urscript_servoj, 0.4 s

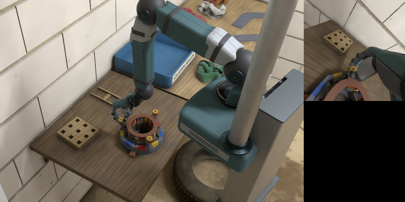R joints -12 69 115 -37 5, 493 111 102, -7 4 -100, 99 14 -6, 15, tips 14 32 124, 25 59 125, 6 66 124. Torso joints 921. Base. Camera -300 812 1214, 48 -55 -68, -72 -69 5
servoj([-0.2085, 1.1998, 2.0046, -0.6481, 0.0875])
rq_move(214)
set_thumb([0.014, 0.032, 0.124])
set_index([0.025, 0.059, 0.125])
set_middle([0.006, 0.066, 0.124])
set_torso([0.921])
set_base([0.000, 0.000, 0.0000])

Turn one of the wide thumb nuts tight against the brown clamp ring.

servoj([-0.1906, 1.2084, 2.0171, -0.6844, 0.2437])
rq_move(254)
set_thumb([0.020, 0.062, 0.111])
set_index([0.022, 0.047, 0.120])
set_middle([0.006, 0.051, 0.119])
set_base([0.000, 0.000, -0.0003])
